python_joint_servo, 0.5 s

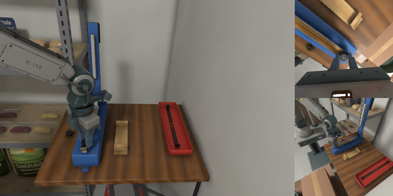R joints -11 26 17 102 -9 53 -10, 514 203 89, 0 0 -100, 67 -75 -1, 26. Torso joints 469. Base. Camera 636 -306 575, 12 84 -53, 99 -10 7
arm.servo_j([-0.188, 0.460, 0.298, 1.782, -0.158, 0.926, -0.178])
arm.gripper.move(0.026)
torso.move(0.469)
base.move(0.000, 0.000, 0.000)

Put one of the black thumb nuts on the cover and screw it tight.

arm.servo_j([-0.104, 0.473, 0.411, 1.784, -0.224, 0.936, -0.621])
arm.gripper.move(0.041)
